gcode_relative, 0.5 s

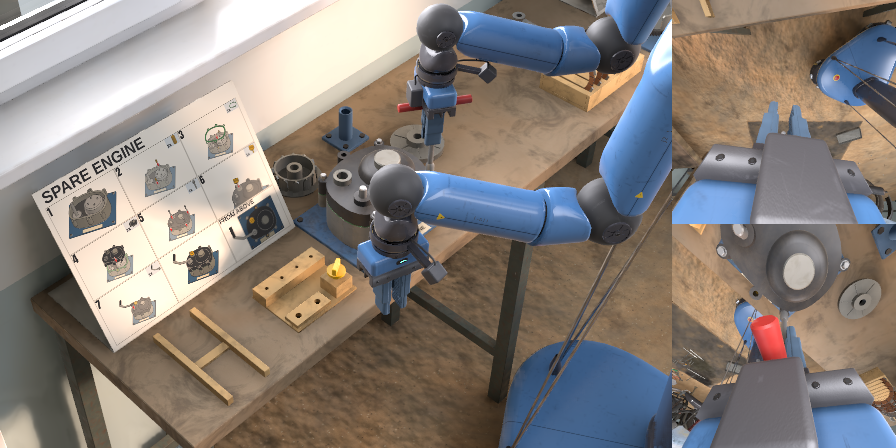R 453 -29 203, 0 0 -100, 45 -89 0, 10. L 441 355 187, 0 0 -100, -74 -67 0, 19. Base. Camera 245 1430 1402, 18 -70 -70, -97 -25 0

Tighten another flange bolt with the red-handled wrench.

T1 G91 G1 X-0.4 Y-1.9 Z-0.2 A0.0 B0.0 C-61.2 S0.0
